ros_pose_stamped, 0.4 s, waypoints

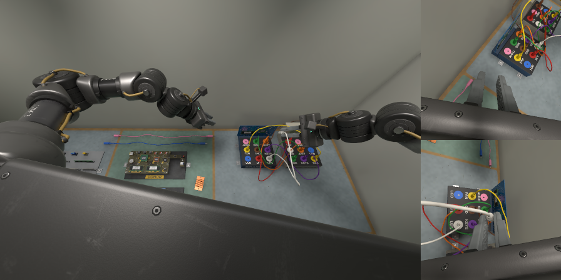R 496 -208 245, 27 60 -75, 79 31 53, 12. L 506 90 232, 36 -53 -77, -82 -57 0, 21. Base. Head 12 60. Camera 115 13 758, 49 10 -87, 20 -98 0
right_pose: {position: {x: 0.4961, y: -0.2083, z: 0.2450}, orientation: {x: -0.473, y: -0.808, z: -0.351, w: 0.035}}
right_gripper: {position: 0.0116}
left_pose: {position: {x: 0.5058, y: 0.0903, z: 0.2321}, orientation: {x: 0.833, y: -0.436, z: 0.302, w: 0.159}}
left_gripper: {position: 0.0207}
base: {forward: 0.0000, left: 0.0000, turn_left: 0.000}
head: {pan: 0.202, tilt: 1.050}

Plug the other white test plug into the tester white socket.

right_pose: {position: {x: 0.5119, y: -0.3110, z: 0.2126}, orientation: {x: -0.762, y: -0.567, z: -0.285, w: 0.129}}
right_gripper: {position: 0.0000}
left_pose: {position: {x: 0.5061, y: 0.0912, z: 0.2328}, orientation: {x: 0.833, y: -0.436, z: 0.302, w: 0.159}}
base: {forward: -0.0003, left: 0.0000, turn_left: 0.001}
